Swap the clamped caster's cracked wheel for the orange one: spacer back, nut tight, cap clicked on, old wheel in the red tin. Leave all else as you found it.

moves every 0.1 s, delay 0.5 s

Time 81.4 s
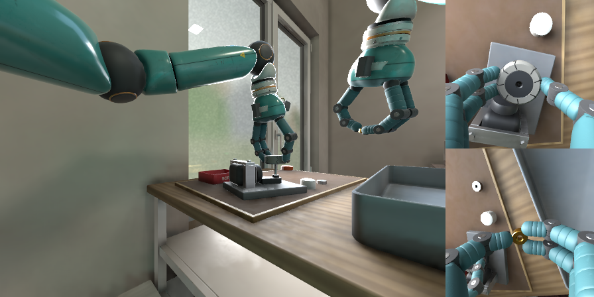C500 R572491333503595530536527411009t500484629i512510631m488510630e627456272 L534502358520597512551500414045t500532645i512470647m488469647e457466322 E508500

L472498522498466502500
L470500524499466502500
L470500524500466502500
L470500524500466502500
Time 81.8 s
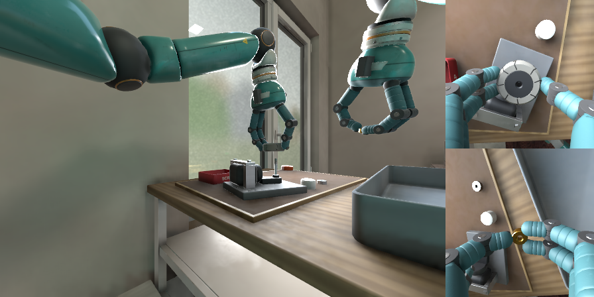C500 R572491333503595530536527411009t500484629i512510631m488510630e627456272 L532494359516598512567499426045t500531645i512470647m488469647e459461321 E508500

L469500524501466502500
L472502522502466502500
L475506520503466502500
L482513514504468502500
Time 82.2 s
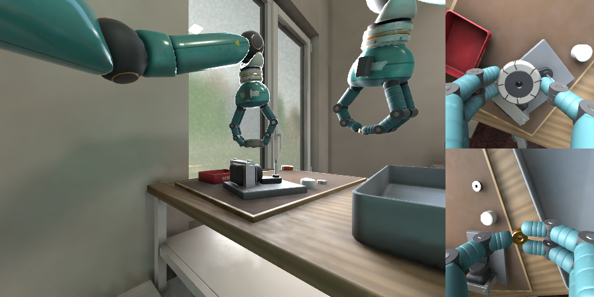C500 R572491333503595530536527411009t500484629i512510631m488510630e627456272 L520493368506599514594499467045t500531645i512470647m488469647e458458321 E508500

L489518509504472501500
L495518504503479500500
L498514501503485500500
L500509500502492501500
